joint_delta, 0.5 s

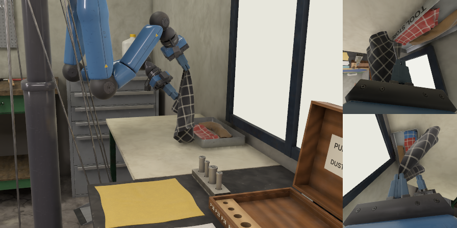R joints -17 -2 143 6 -102 -73, 450 -77 1136, 56 28 -78, -81 3 -58, 2. L joints -7 -16 120 32 -65 -60, 450 59 989, 53 -56 -64, 83 51 23, 1. Torso joints 786. Base. Camera -31 -1522 1289, 27 93 -23, 96 -28 1

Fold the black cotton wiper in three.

R423545511374440520498 L484481442639626517499 B500500500
